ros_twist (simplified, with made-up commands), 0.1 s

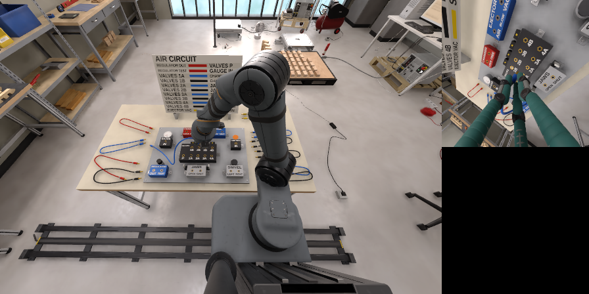R 453 283 182, 32 25 -92, -30 -89 -34, 15. Base. Head 0 57. Camera 10 169 816, 54 0 -84, 0 -100 0

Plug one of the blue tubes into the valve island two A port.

twist: {linear: {x: -0.012, y: 0.037, z: -0.064}, angular: {x: 0.57, y: 0.25, z: -0.18}}
gripper: {position: 0.000}
cmd_vel: {linear: {x: 0.000, y: 0.000}, angular: {z: 0.00}}
head: {pan: 0.00, tilt: 0.00}
